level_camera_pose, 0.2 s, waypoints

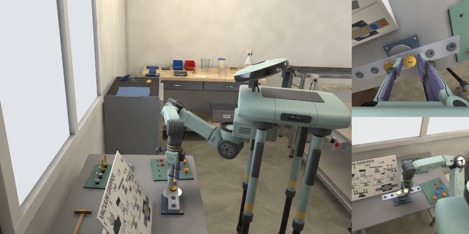R 15 736 1145, 0 100 0, 29 0 96, 37. Base. Camera 860, 1 36 93, 100 -4 0
R504684536500600500529500596037 B500500500

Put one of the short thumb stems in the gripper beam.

R502680537500600500529500596034
